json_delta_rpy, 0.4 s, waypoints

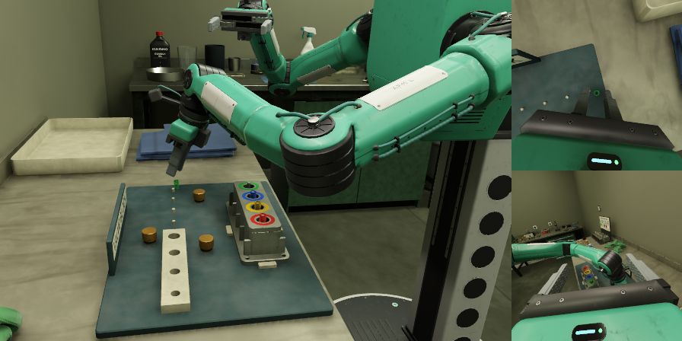R 496 -93 362, 32 94 -13, 95 -32 1, 110. L 643 3 64, 32 -13 -94, -40 -92 -1, 27. Camera 624 942 424, -16 -92 -36, -99 16 3

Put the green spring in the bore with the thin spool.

{"right": {"position": {"x": -0.1, "y": 0.1, "z": 0.0}, "rotation": {"roll": 0.0, "pitch": -0.1, "yaw": 0.0}}, "left": {"position": {"x": -1.0, "y": -1.9, "z": -28.6}}}
